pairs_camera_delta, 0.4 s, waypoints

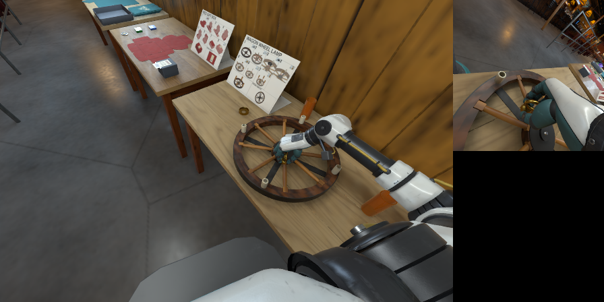R 229 36 727, 0 62 78, -96 -21 16, 17, tips 16 31 124, 21 62 126, 4 63 126, -12 56 122, -28 58 109. Base. Camera 1503, 0 -62 -78

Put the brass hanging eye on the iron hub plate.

position x=+22 y=-44 z=+42 rotation rx=-0.1 ry=+12.2 rz=+15.6 grip=-15 thumb thumb_x=+0 thumb_y=+15 thumb_z=-5 index index_x=-1 index_y=-11 index_z=-4 middle middle_x=+0 middle_y=-7 middle_z=-2 little little_x=+0 little_y=+0 little_z=+0 | base forward=+0 left=+0 turn_left=+0.0
